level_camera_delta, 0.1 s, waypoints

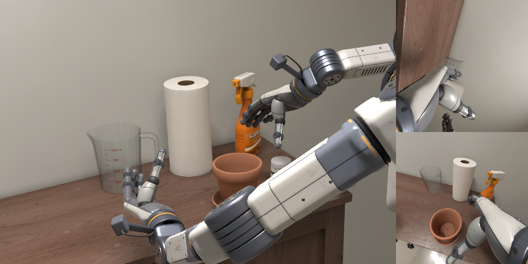R 106 568 1339, -43 88 -19, -38 2 93, 96, tips 15 -31 112, 21 125 111, 4 126 112, -12 126 109, -29 119 91. L -129 531 1141, 9 -62 78, 63 -56 -53, 96, tips 15 10 124, 21 -102 125, 4 -103 125, -12 -104 122, -28 -102 103. Camera 1534, -2 38 92, 100 5 0

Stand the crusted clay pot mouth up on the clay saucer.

R514486507501500500500t500500500i500500501m500500500r500500500l500502497 L501500501499500500500t500500500i500500500m500500500r500500500
